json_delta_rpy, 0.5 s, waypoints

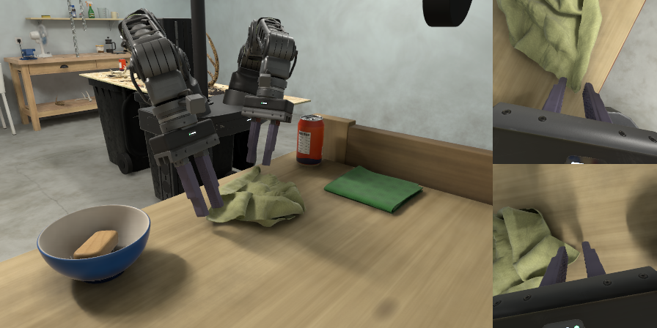R 656 -547 40, 37 8 -93, 11 -99 -4, 27. L 560 -311 41, 9 -34 -94, -97 -26 0, 30. Camera 1108 -916 339, -65 67 -36, 72 70 0

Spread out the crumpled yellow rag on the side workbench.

{"right": {"position": {"x": -1.2, "y": 0.7, "z": -25.6}}, "left": {"position": {"x": -1.5, "y": 1.5, "z": -21.9}, "rotation": {"roll": 0.5, "pitch": 0.0, "yaw": 0.0}}}
